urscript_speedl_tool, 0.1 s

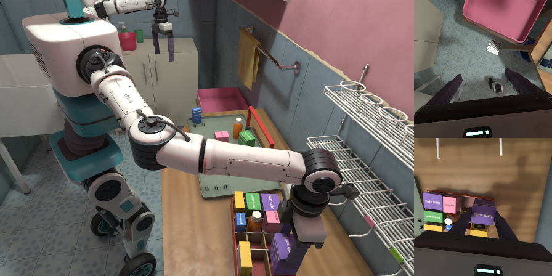R 202 563 305, 0 100 0, -2 0 -100, 63. L -220 461 1313, 0 100 0, 65 0 -76, 128. Base. Camera 687, 1 61 79, 100 -2 0

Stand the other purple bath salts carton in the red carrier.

speedl(in_tool([-0.005, -0.009, 0.032, 0.00, 0.00, 0.00]), a=5) # right
rq_move(142) # right
speedl(in_tool([0.000, 0.000, 0.000, 0.00, 0.00, 0.00]), a=5) # left
rq_move(0) # left
set_base([0.000, 0.000, 0.00])
